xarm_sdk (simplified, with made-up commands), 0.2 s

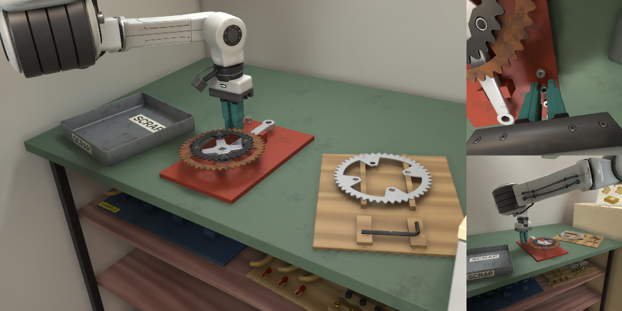R 775 255 32, 0 -1 -100, -25 97 -1, 15. Base. Camera 131 -680 575, 49 72 -48, 80 -60 -9
arm.set_servo_cartesian([775.3, 254.7, 32.3, -179.6, 0.0, -165.6])
arm.set_gripper_position(133)
base.move(0.0, 0.0, 0.0)

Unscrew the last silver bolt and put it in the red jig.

arm.set_servo_cartesian([775.3, 254.5, 32.0, -179.6, 0.0, -165.6])
arm.set_gripper_position(238)
